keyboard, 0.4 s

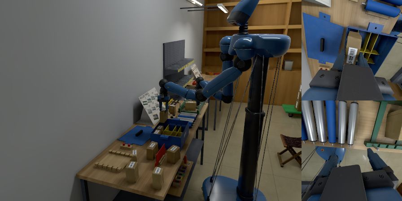R 450 683 2103, -5 100 6, 9 -5 99, 94. L 95 626 1746, 0 100 0, 94 0 -35, 41. Base. Camera 1700, -1 30 95, 100 2 0

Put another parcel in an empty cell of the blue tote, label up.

L> a1 f52 x3
